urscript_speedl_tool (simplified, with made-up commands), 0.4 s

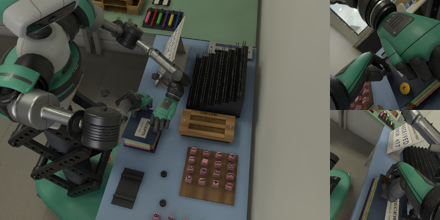R -106 1122 862, -1 100 0, 39 0 92, 8, tips 17 31 106, 18 64 107, 7 43 74, -10 40 66, -21 39 59. L -31 1108 763, -17 94 -30, 48 35 81, 0, tips 16 -55 119, 27 -48 123, 4 -46 120, -10 -41 61, -22 -41 54. Base. Camera 1184, 0 79 61, 100 0 0

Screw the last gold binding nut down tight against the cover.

right: speedl(in_tool([-0.001, -0.002, -0.003, 0.00, 0.01, 2.00]), a=5)
right: rq_move(255)
right: set_thumb([0.003, 0.015, -0.007])
right: set_index([0.002, -0.013, -0.004])
right: set_middle([0.000, 0.000, -0.011])
right: set_ring([0.000, -0.001, -0.011])
right: set_little([0.002, 0.001, -0.007])
left: speedl(in_tool([0.000, 0.000, -0.003, 0.00, 0.00, 0.00]), a=5)
left: rq_move(254)
left: set_thumb([0.000, 0.000, 0.000])
left: set_index([0.000, 0.000, 0.000])
left: set_middle([0.000, 0.000, 0.000])
left: set_ring([0.000, 0.000, 0.000])
left: set_little([0.000, 0.000, 0.000])
set_base([0.000, 0.000, 0.000])
